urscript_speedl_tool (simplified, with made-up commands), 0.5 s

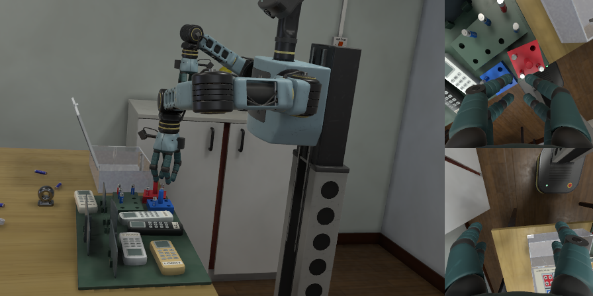R -108 254 1915, 0 100 0, 19 0 -98, 112, tips 19 -66 131, 19 66 131, -19 66 131, -19 -66 131. L -120 433 1425, 0 100 0, 32 0 95, 18, tips 19 17 131, 19 -17 131, -19 -16 131, -19 15 131. Base. Camera 525, 2 23 97, 99 -10 0

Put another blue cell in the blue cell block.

right: speedl(in_tool([0.000, 0.000, 0.000, 0.00, 0.00, 0.00]), a=5)
right: rq_move(0)
right: set_thumb([0.000, 0.000, 0.000])
right: set_index([0.000, 0.000, 0.000])
right: set_middle([0.000, 0.000, 0.000])
right: set_ring([0.000, 0.000, 0.000])
left: speedl(in_tool([0.142, -0.083, 0.017, 0.00, 0.01, -0.27]), a=5)
left: rq_move(215)
left: set_thumb([0.000, 0.000, 0.000])
left: set_index([0.000, 0.002, 0.000])
left: set_middle([0.000, 0.000, 0.000])
left: set_ring([0.000, 0.000, 0.000])
set_base([0.000, 0.000, 0.000])
